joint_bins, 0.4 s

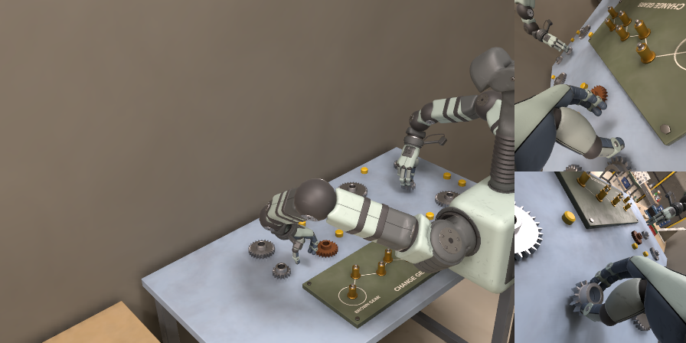R joints 110 33 29 60 21 -71 -138, 540 -285 41, 0 0 -100, -27 96 0, 25, tips 12 19 104, 21 57 105, 5 57 105, -8 34 51. L joints 134 43 13 99 4 -44 -106, 466 253 70, -3 -1 -100, -9 100 0, 45, tips 13 -10 104, 20 -68 105, 6 -68 106, -8 -33 55. Torso joints 728. Base. Camera -586 1197 1209, 68 -52 -52, -63 -77 -6

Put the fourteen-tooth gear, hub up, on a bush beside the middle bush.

157 149 152 203 155 174 139 33 128 128 128 128 128 128 128 129 128 128 128 126 75 107 160 41 115 100 156 144 128 128 128 128 128 128 128 128 128 128 128 128 128 128 128 128
